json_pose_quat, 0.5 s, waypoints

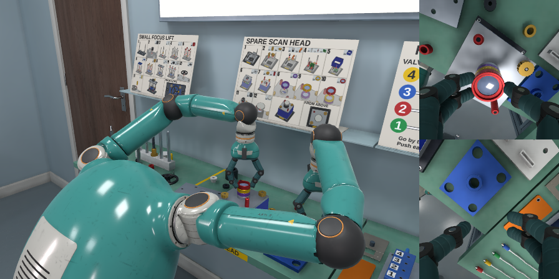R 369 -418 154, 1 0 -100, 71 -71 1, 48, tips 0 -33 145, 12 32 147, -12 32 146. L 391 -165 165, -1 -4 -100, 51 -86 3, 36, tips 0 27 145, 12 -26 147, -12 -26 146. Base. Camera -390 -673 651, 72 61 -34, 65 -76 0
{"right": {"position": [0.369, -0.418, 0.154], "rotation": [0.002, 0.924, 0.383, 0.002], "gripper": 0.048, "thumb": [0.000, -0.033, 0.145], "index": [0.012, 0.032, 0.147], "middle": [-0.012, 0.032, 0.146]}, "left": {"position": [0.391, -0.165, 0.165], "rotation": [0.016, 0.965, 0.262, -0.009], "gripper": 0.036, "thumb": [0.000, 0.027, 0.145], "index": [0.012, -0.026, 0.147], "middle": [-0.012, -0.026, 0.146]}, "base": [0.000, 0.000, 0.000]}

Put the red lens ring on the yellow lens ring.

{"right": {"middle": [-0.012, 0.031, 0.146]}, "left": {"position": [0.391, -0.165, 0.161], "gripper": 0.041, "thumb": [0.000, 0.030, 0.145], "index": [0.012, -0.029, 0.147], "middle": [-0.012, -0.029, 0.146]}}
